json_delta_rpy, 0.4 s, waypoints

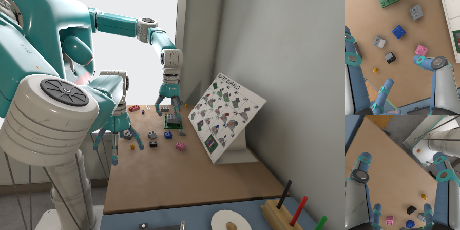R 273 -199 111, 0 1 -100, 0 100 1, 126, tips 0 -73 123, 72 0 123, 0 72 123, -72 0 123. L 447 -13 153, 0 -1 -100, 94 34 0, 53, tips 0 33 123, 97 0 108, 0 -34 123, -96 0 109. Base. Camera 372 -731 478, 12 90 -42, 99 -10 6

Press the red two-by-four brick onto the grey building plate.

{"right": {"position": {"x": -0.4, "y": 0.4, "z": 0.1}}, "left": {"position": {"x": -1.2, "y": -0.8, "z": 0.3}, "grip": 0.43, "thumb": {"thumb_x": 0.0, "thumb_y": -0.1, "thumb_z": 0.0}, "index": {"index_x": 0.0, "index_y": 0.0, "index_z": 0.1}, "middle": {"middle_x": 0.0, "middle_y": -0.4, "middle_z": 0.0}, "ring": {"ring_x": -1.1, "ring_y": 0.0, "ring_z": -0.6}}, "base": {"forward": 6.7, "left": -10.3, "turn_left": 13.5}}
